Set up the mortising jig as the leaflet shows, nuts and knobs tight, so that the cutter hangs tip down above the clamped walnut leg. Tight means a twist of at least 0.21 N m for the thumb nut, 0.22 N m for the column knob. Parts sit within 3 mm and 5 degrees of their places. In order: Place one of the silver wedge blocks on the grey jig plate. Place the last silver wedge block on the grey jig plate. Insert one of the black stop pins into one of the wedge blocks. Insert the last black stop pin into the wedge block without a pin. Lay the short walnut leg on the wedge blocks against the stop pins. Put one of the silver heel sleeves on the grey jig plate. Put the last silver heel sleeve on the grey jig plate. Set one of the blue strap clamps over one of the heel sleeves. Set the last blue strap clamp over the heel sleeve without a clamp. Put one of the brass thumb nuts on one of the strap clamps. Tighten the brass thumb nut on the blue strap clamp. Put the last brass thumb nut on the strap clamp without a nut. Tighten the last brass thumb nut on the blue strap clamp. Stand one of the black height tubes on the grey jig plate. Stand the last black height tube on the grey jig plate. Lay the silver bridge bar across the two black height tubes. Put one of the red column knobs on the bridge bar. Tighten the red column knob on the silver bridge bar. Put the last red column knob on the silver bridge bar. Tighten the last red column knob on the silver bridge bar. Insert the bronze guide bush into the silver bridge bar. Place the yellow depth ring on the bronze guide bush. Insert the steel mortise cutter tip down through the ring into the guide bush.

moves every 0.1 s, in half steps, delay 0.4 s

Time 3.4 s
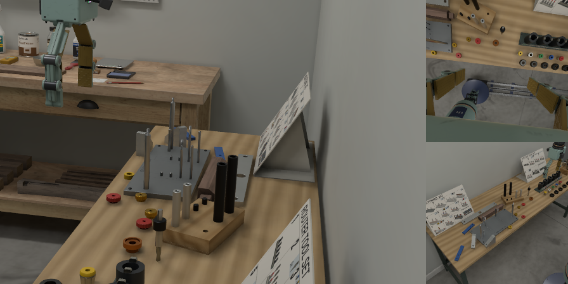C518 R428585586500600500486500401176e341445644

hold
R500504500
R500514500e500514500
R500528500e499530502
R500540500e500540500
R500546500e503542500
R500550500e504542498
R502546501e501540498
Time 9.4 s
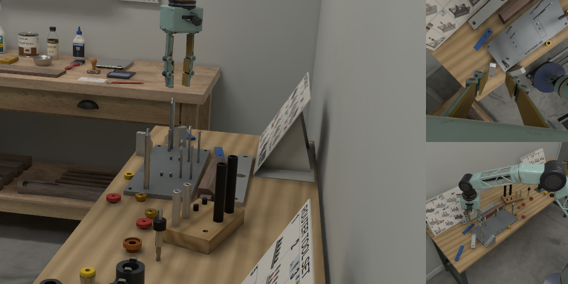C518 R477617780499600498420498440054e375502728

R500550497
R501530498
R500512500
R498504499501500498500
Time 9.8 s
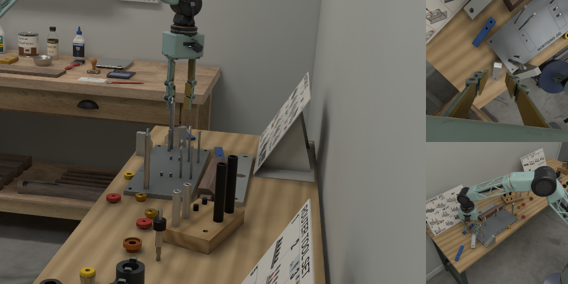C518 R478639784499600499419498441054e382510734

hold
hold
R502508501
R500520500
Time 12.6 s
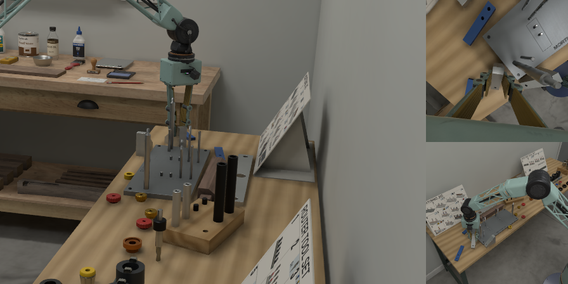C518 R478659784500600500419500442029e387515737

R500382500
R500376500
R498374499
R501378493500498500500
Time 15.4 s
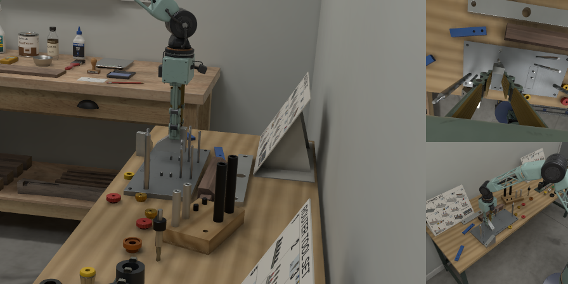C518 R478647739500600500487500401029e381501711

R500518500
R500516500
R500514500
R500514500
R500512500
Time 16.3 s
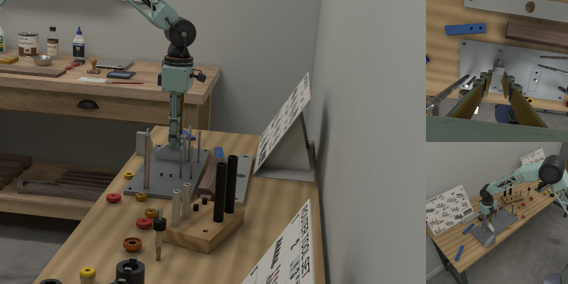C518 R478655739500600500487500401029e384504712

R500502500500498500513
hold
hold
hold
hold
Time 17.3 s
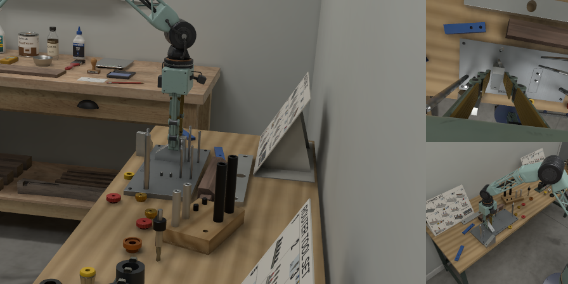C518 R478655739500600500488500401043e384504712

R485414511500524503500
R478424520500540500500
R468438528499554502500
R462456533499564502511
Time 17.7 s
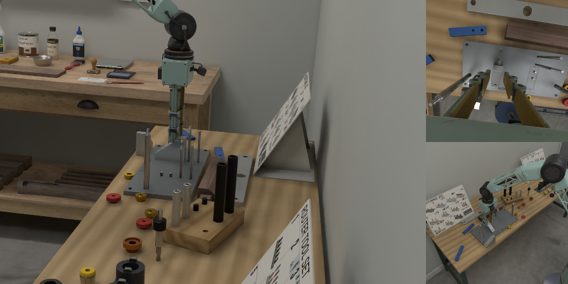C518 R478649739500600500487500401043e381501711

R460470535500568503500
R458478535500570503500
R461486537500568503500
R459492536502568501500
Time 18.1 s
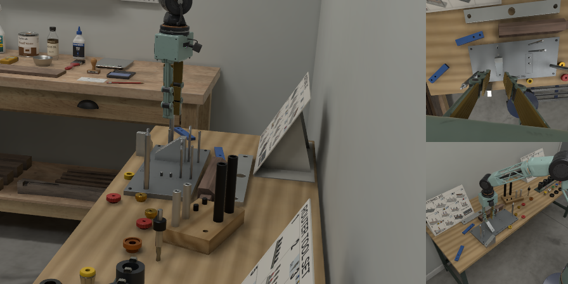C518 R474631742501600500465501406043e371494710

R460500535502568501500
R460508535502568501500
R460516535502566501500
R464530530502560501500
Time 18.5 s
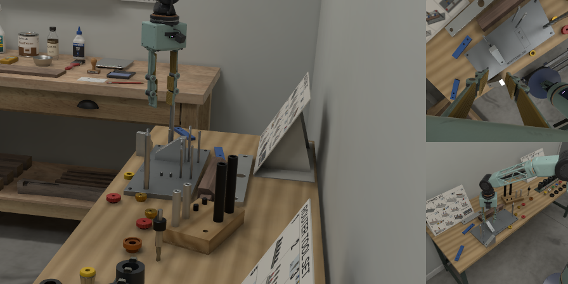C518 R464624751500600500419500442054e364490713

R471550525502550501500
R482562519502534501500
R489564509502518501500
R496556502502506501500
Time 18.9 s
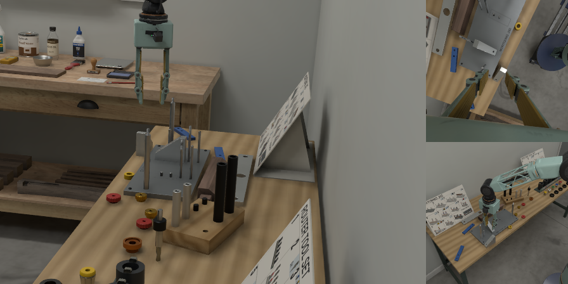C518 R456626758501600500400501491054e358488716

R497538500
R500518500
R498506499
R500502500
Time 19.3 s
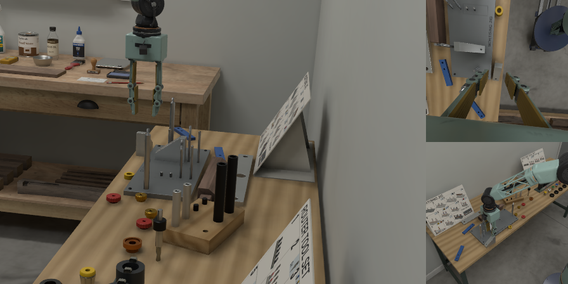C518 R451638762500600499402500519054e361490720

hold
hold
R500510500
R500520500
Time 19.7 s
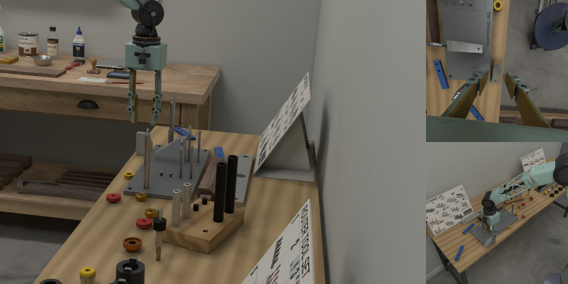C518 R451644762500600500402500519054e363492721

R500536500500502500500
R500546500
R500550500
R500542500
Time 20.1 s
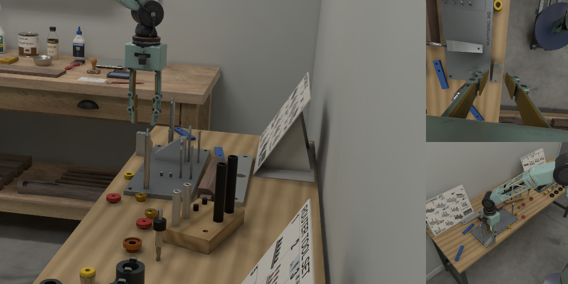C518 R451644762500600500402500519054e364492721

R500528500
R500518500
hold
hold
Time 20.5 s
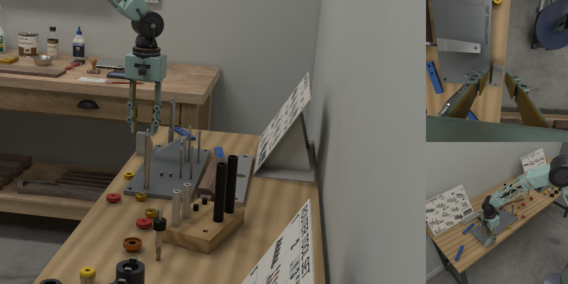C518 R451653762500600500402500520054e368495723

hold
R500500500500500500460
R500502500500500500460
R500500500500500500460
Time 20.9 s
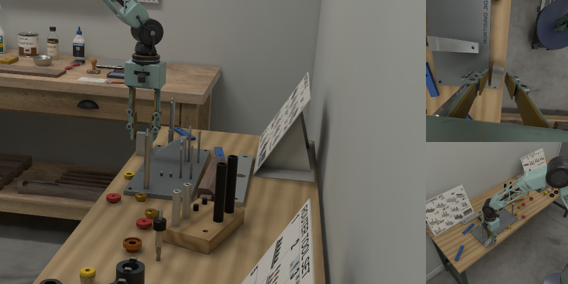C518 R451658762500600500402500520054e370497724

R500500500500500500460
R500500500500500500460
hold
hold
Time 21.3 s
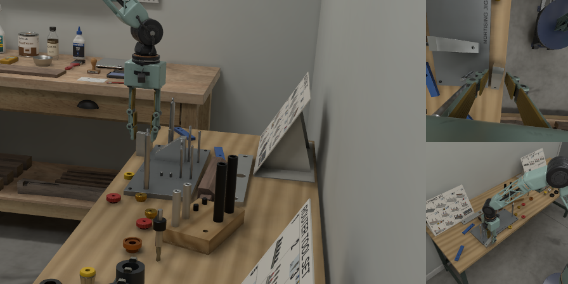C518 R451658762500600500402500520047e370497724

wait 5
R500488500
R501472498500498500500
R504444493500494500500
R506424484500488500500
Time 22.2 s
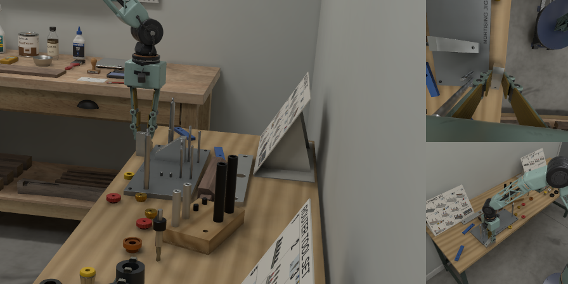C518 R451658762500600500402500520029e370497724

R513422463500472500500
R522436443500456500500
R529462428502446501500
R530480421500440500500
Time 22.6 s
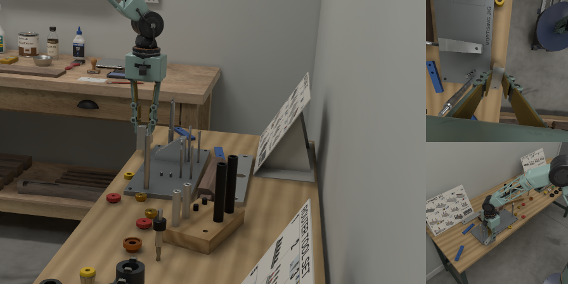C518 R451652762500600500402500518029e367494722

R531494416498438499500
R531498416496436499500
R533502415496436499500
R531502416498436499500
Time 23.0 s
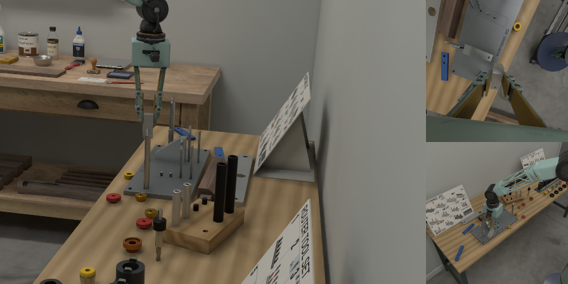C518 R456639748500600501402500481029e363490714

R531502416498436499500
R531502416497436497500
R531502419497438497500
R528500424497442497500
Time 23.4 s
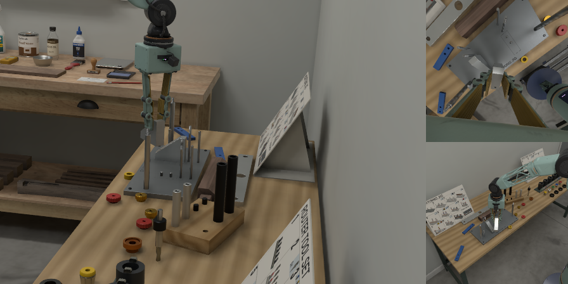C518 R463639730499600501423500436029e367490705

R524502437498450499500
R520506449498460499500
R513516466496474499500
R504528485
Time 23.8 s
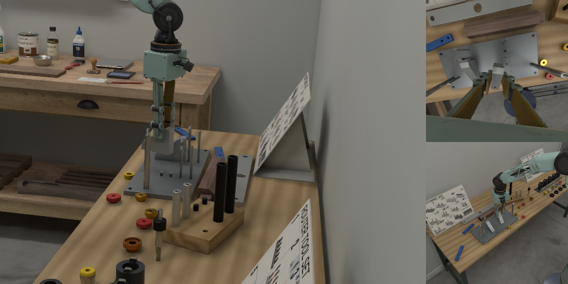C518 R470640712499600501462501408029e371492697

R501528498498498499500
R499518502
R499504502
R500500500500500500500
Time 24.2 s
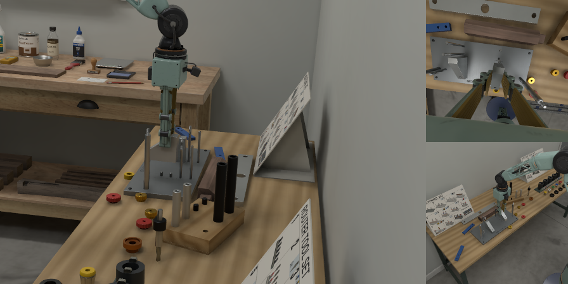C518 R474643702499600501487500401029e375494691

hold
hold
R500498500
R500506500
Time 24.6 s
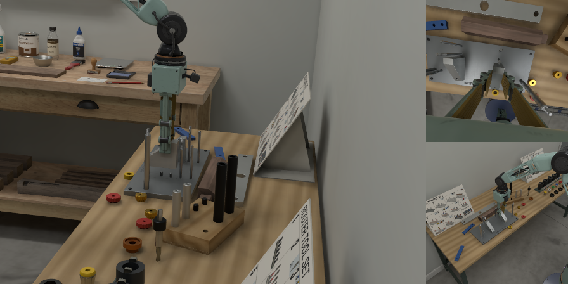C518 R474646702500600500487500401029e377495692

R500514500
R500518500
R500518500
R500518500
R500516500
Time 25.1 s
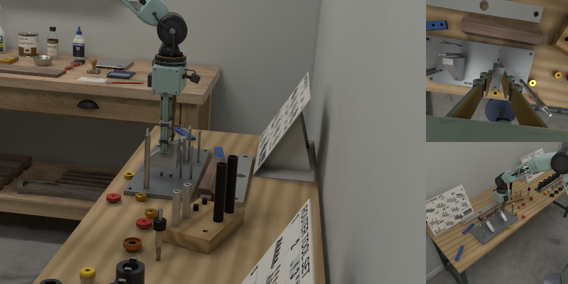C518 R474647701500600500487500401029e377496692

R500514500
R498510499
R500504500
R500500500
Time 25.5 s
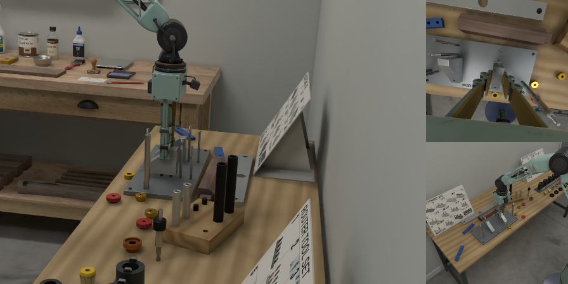C518 R474652702499600500487500401029e380497692

hold
hold
R500502500500500500514
R500502500499500502513
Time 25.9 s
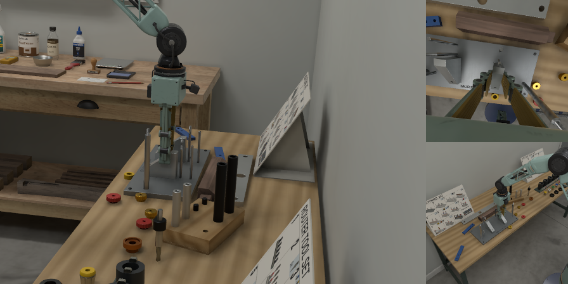C518 R474654701500600500487500401029e380498692

hold
hold
R500494500
R500482500
R500460500
